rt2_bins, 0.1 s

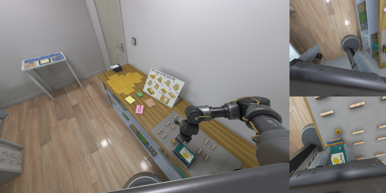R 347 -287 114, 0 0 -100, 55 -84 0, 39. L 348 468 570, 0 0 -100, 0 -100 0, 110. Base. Head -7 46. Camera 130 -10 821, 69 -9 -72, -12 -99 0

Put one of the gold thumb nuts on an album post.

0 133 129 116 128 128 128 176 128 128 128 128 128 128 0 128 128 128 128 128
